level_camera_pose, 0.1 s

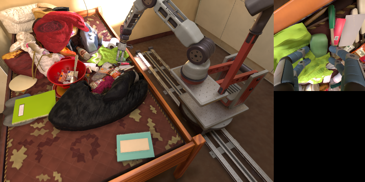R -160 873 1176, -28 95 -13, 1 -14 -99, 53, tips 18 -34 147, 18 34 147, -18 34 147, -18 -33 147. Base. Camera 1504, -1 74 67, 100 1 0
R460718544472595487501486401053t500500500i500500500m500500500r500500500 B500500500

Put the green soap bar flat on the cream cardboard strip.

R460719545472595487501486401055i500501501m500499500
